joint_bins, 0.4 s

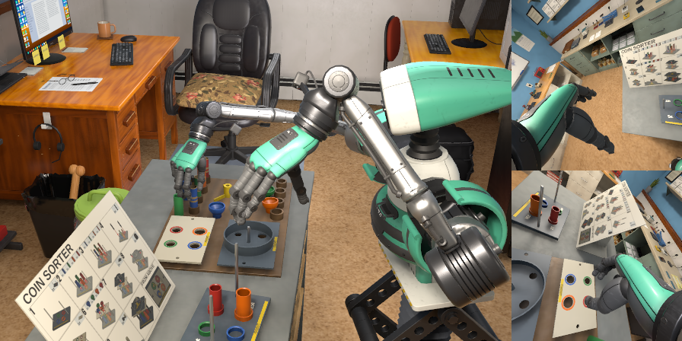R joints 77 64 -59 88 101 -72 -32, 547 -296 170, -1 0 -100, 62 79 0, 43, tips 15 17 125, 24 75 125, 7 76 125, -10 40 66, -22 39 59. L joints 140 63 -81 96 -92 110 -136, 425 331 481, 0 -1 -100, -96 -26 0, 96, tips 15 12 123, 21 -106 124, 4 -106 125, -13 -107 122, -28 -104 102. Torso joints 266. Base. Camera 548 1185 977, -10 -89 -45, -99 11 1

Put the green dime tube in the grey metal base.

131 114 128 49 142 110 54 116 128 128 128 128 128 128 128 128 128 128 128 128 128 128 128 127 129 128 129 128 127 128 255 128 128 128 128 128 128 128 128 128 128 128 128 128 128 128 129 128 128 128
